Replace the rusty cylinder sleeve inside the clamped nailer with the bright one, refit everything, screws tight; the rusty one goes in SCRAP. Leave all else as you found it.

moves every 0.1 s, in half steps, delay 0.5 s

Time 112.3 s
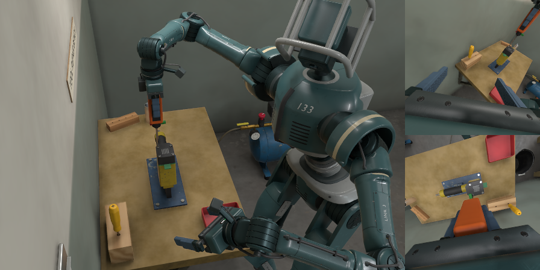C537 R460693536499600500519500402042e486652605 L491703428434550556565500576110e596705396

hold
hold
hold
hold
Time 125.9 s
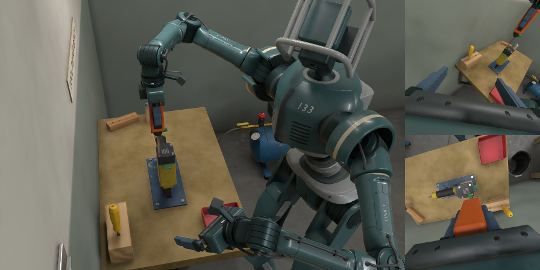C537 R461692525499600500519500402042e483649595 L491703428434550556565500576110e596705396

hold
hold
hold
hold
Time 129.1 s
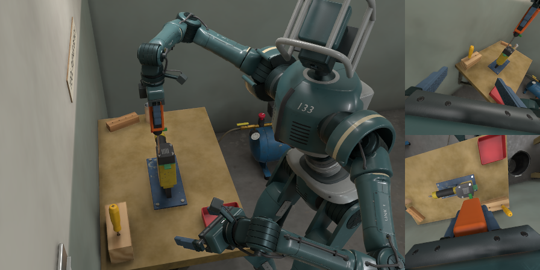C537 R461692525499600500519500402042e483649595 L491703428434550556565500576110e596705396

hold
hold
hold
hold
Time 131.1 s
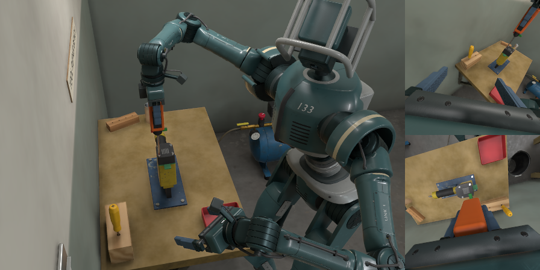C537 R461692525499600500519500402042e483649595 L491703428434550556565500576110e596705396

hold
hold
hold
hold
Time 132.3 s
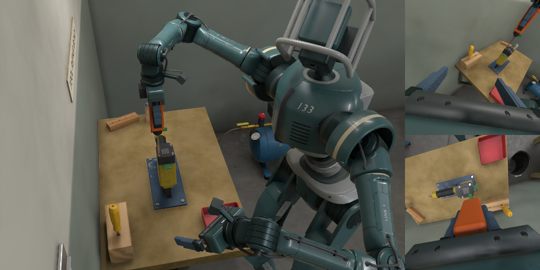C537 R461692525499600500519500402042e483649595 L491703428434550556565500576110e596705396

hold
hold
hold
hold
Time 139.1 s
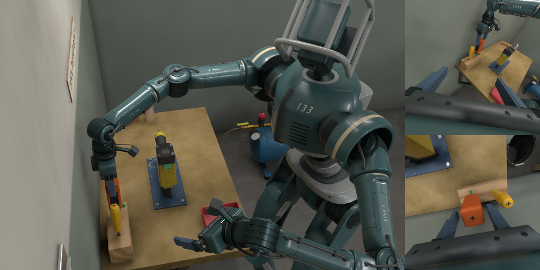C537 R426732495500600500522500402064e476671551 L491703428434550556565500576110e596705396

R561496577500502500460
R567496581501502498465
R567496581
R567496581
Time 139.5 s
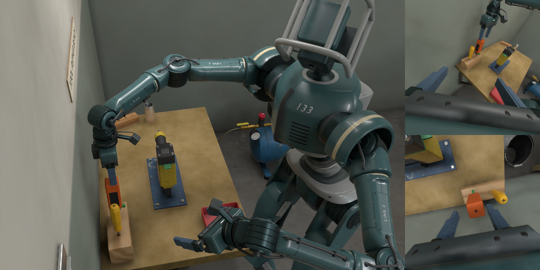C537 R430725500500600500522500402064e475665563 L490703428434550556565500576110e596706396

R563498578500502500500e528494591
R556498568e529494575
R543500554501502498500
R526508534
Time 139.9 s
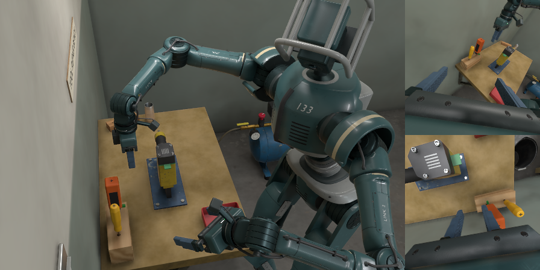C537 R443724517500600500520500402032e477662587 L491703428434550556565500576110e596706396

R512512516
hold
R500504500
hold
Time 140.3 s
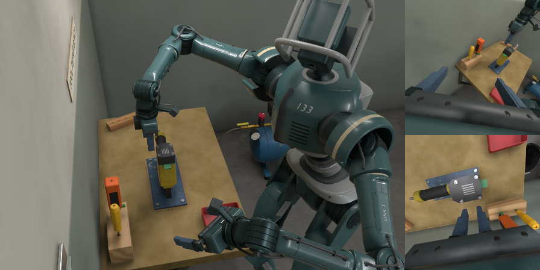C537 R456724532499600499520500402020e483662604 L491703428434550556565500576110e596706396

hold
hold
hold
hold
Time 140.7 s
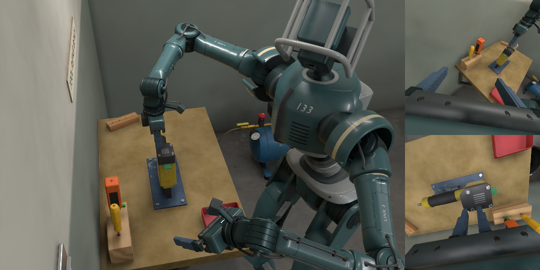C537 R459725536500600500519500402020e484663606 L491703428434550556565500576110e596705396

R500506500
R500514500
R500518500
R498516499
R498510499
hold
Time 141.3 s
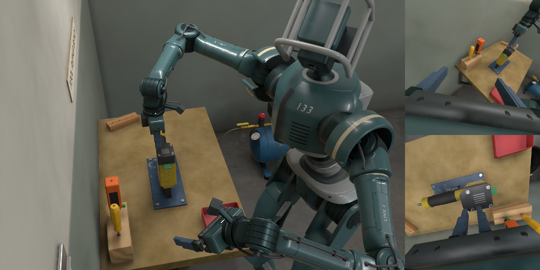C537 R459726536500600500519500402020e484663606 L491703428434550556565500576110e596705396

hold
R500500500500500500480
hold
hold
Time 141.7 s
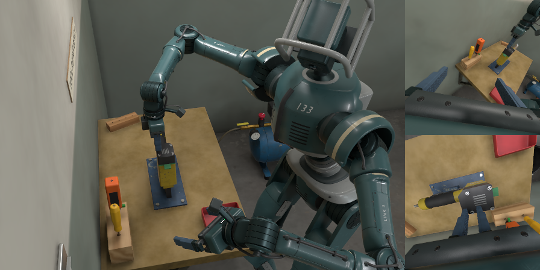C537 R458729536500600500519500402020e483664606 L491703428434550556565500576110e596705396

hold
hold
hold
hold
hold
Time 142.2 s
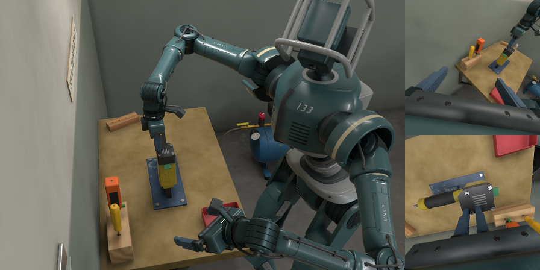C537 R458729536500600500519500402009e483664606 L491703428434550556565500576110e596705396

R500496500
R500488500
R500470500
R500454500
R499444504
R497446510
R491468531
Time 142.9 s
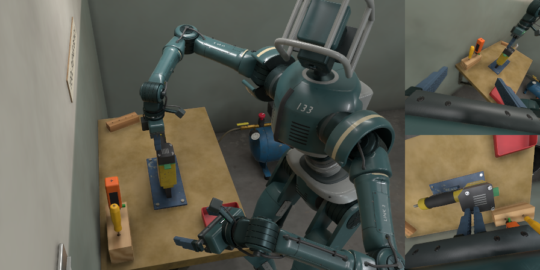C537 R458729536500600500519500402008e483664606 L490703428434550556565500576110e596705396

R484498556
R478528573e528516549
R475550580
R476558576
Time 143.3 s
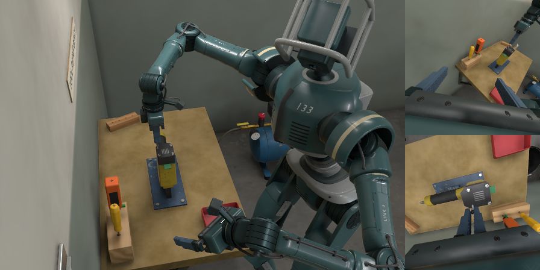C537 R458719536500600500519500402008e484661607 L491703428434550556565500576110e596705396

R481560569
R488564544
R497568520
R512560508
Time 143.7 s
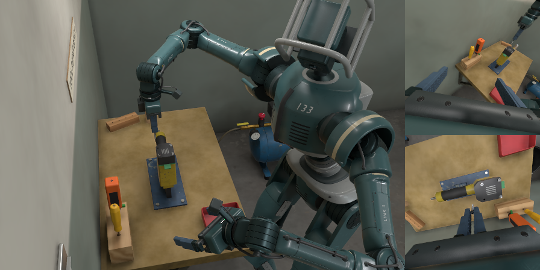C537 R455720549500600499519499402008e490665617 L491703428434550556565500576110e596706396

R527544506
R538526506
R545514509
R553508511
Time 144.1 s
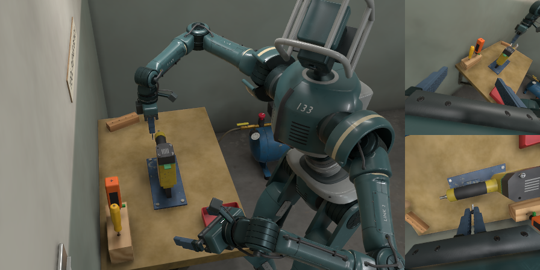C537 R451734561500600500519500402008e493671622 L491703428434550556565500576110e596705396

R557506512
R557506510
R555506511
R557518512
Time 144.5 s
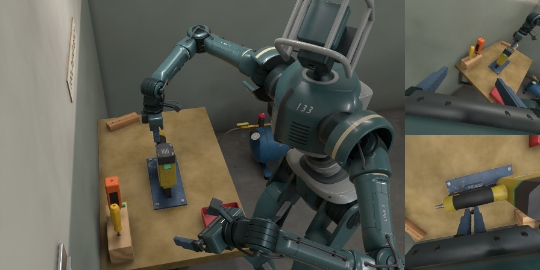C537 R456742562498600500519500402008e497673626 L490703428434550556565500576110e596705396

R558534514
R551560517
R543582518
R540594520
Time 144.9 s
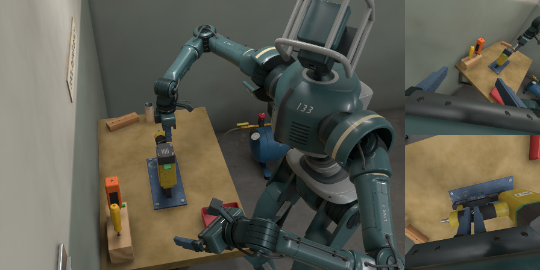C537 R468743565499600500519500402008e503675631 L491703428434550556565500576110e596706396

R540596520
R539592517
R533584516
R518568509
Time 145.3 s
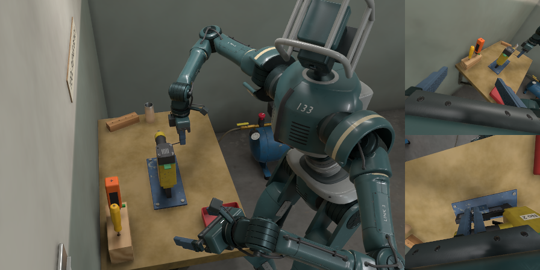C537 R480754568500600500519500402008e507679635 L491703428434550556565500576110e596706396

R507550504e485518486
R502534501
R500522500
hold
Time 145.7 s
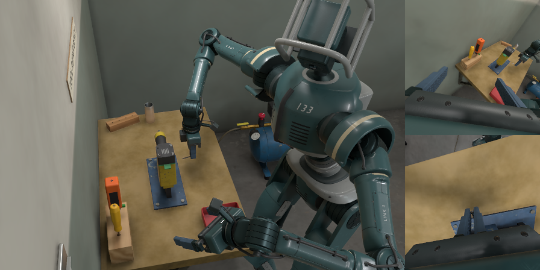C537 R488774572500600500519500402008e506682634 L491703428434550556565500576110e596705396

hold
R498502499
hold
hold
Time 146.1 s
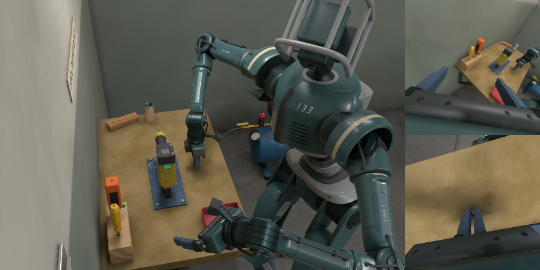C537 R490785573500600500519500402008e503684631 L491703428434550556565500576110e596705396

R498500499500500500513
hold
hold
hold
hold
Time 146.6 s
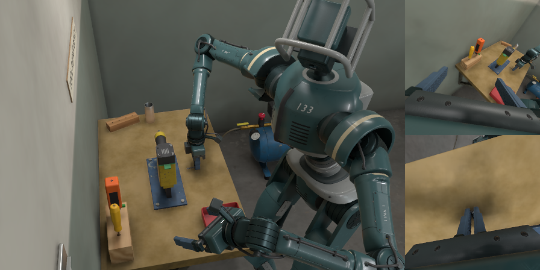C537 R490785573500600500519500402008e503685631 L491703428434550556565500576110e596705396

R500488500
R499474498
R493452490
R486434477
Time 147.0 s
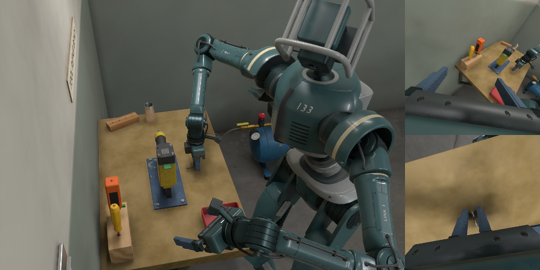C537 R490785573500600500519500402021e503685631 L491703428434550556565500576110e596705396

R480422467
R476414460
R473412457
R473412457
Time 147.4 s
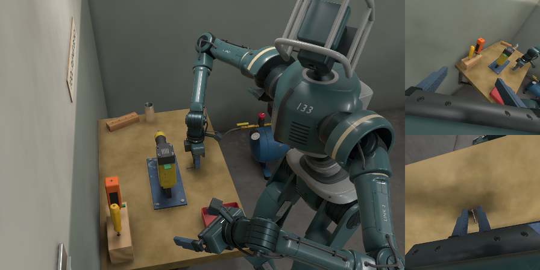C537 R489779572499600500519500402021e504683633 L491703428434550556565500576110e596705396

R475412458
R475412458
R473412457
R471412455e466470466
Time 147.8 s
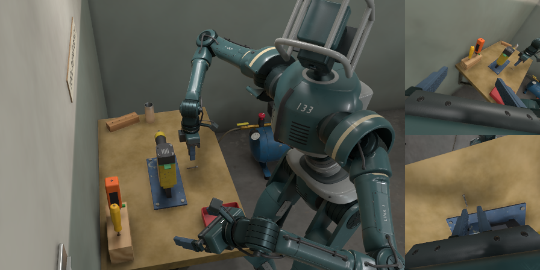C537 R484761564500600500519500402021e503681632 L491703428434550556565500576110e596705396

R468420450e459468453
R462430442e456468444
R455452429
R452474420
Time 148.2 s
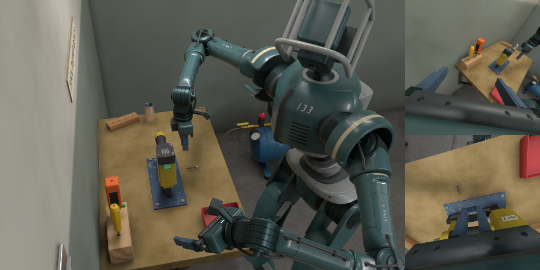C537 R478741554500600500519500402021e497677627 L491703428434550556565500576110e596705396

R454490421
R457500430
R468508450
R481514472
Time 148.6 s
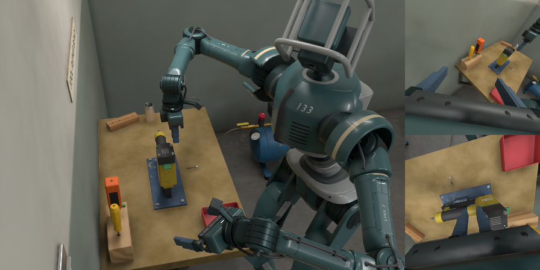C537 R470726541500600500519500402021e487670614 L491703428434550556565500576110e596706396

R493520490
R500524500
R501516502
hold
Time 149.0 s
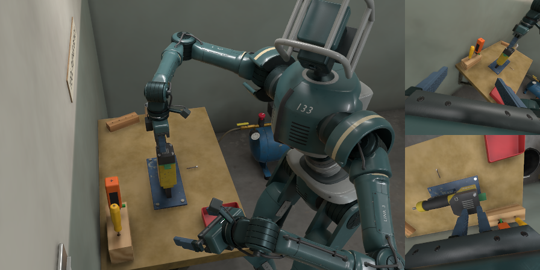C537 R461725526500600500519500402021e479669599 L490703428434550556565500576110e596706396

R500500500
R500500500500500500479
hold
hold
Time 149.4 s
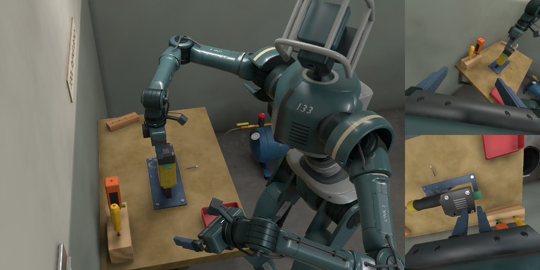C537 R461729525500600500519500402021e479670598 L490703428434550556565500576110e596706396

hold
hold
hold
hold
hold
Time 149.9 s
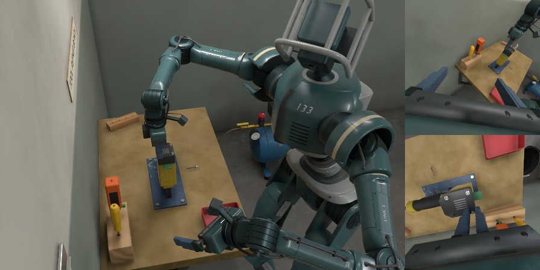C537 R461729525500600500519500402008e479670598 L491703428434550556565500576110e596706396

R500496500
R500490500
R500472500
R500454500e502476499
R499444502
R497446510
R491464531
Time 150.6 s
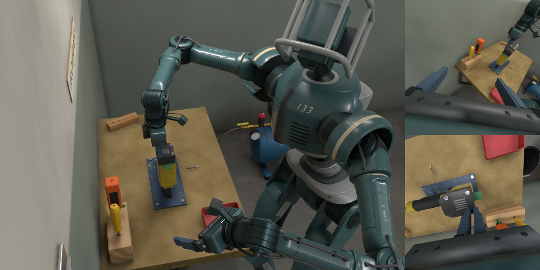C537 R461729525500600500519500402008e479670598 L490703428434550556565500576110e596706396

R484484556
R478502579
R475516595
R475536595
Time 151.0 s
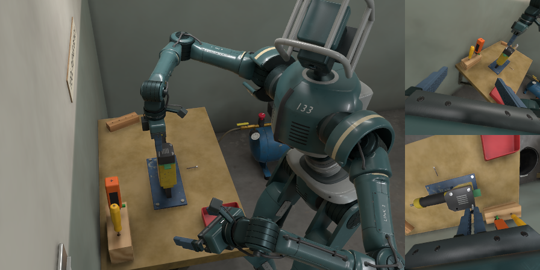C537 R460719526500600500519500402008e480665599 L491703428434550556565500576110e596706396

R475552589
R478556577
R484558564
R491564539e519510522
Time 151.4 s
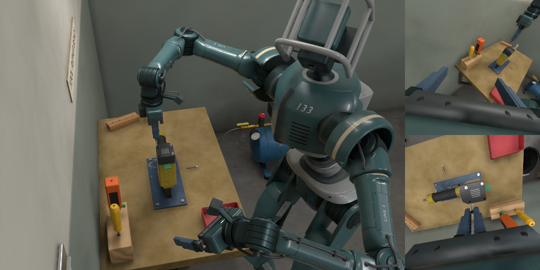C537 R457716539500600499519499402008e486668611 L491703428434550556565500576110e596706396

R500568516
R513556506
R527540506
R540524507
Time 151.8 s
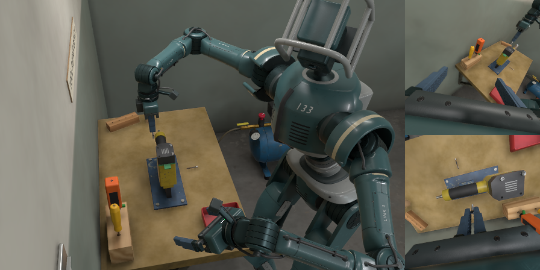C537 R452727558500600500519500402008e493674622 L491703428434550556565500576110e596706396

R549514510
R553508511
R555506511
R555504511
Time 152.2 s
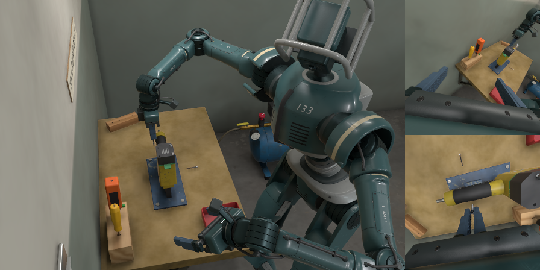C537 R453740562500600500519500402008e495676624 L490703428434550556565500576110e596706396

R555506511
R556518516
R554534521
R546558528
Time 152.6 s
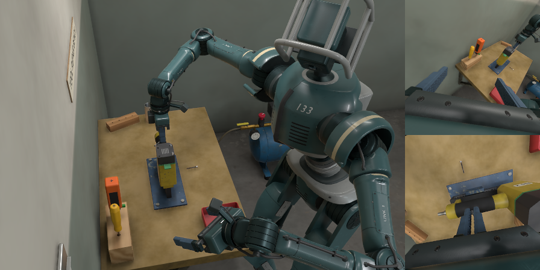C537 R462743564498600500519500402008e500677629 L490703428434550556565500576110e596706396

R536578533
R533590538
R534592541
R535590539
